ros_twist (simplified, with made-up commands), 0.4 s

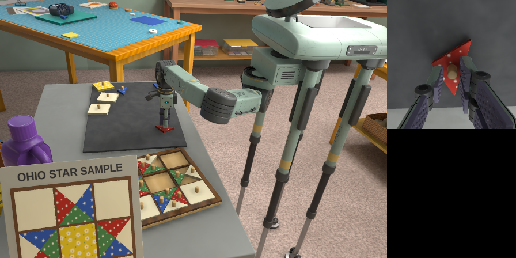R 575 -111 47, 0 0 -100, -8 -100 0, 21. Base. Camera 798 1024 750, -25 -81 -53, -96 25 7

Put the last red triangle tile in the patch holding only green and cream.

twist: {linear: {x: 0.001, y: 0.000, z: -0.005}, angular: {x: 0.00, y: 0.00, z: 0.00}}
gripper: {position: 0.000}
cmd_vel: {linear: {x: 0.000, y: 0.000}, angular: {z: 0.000}}
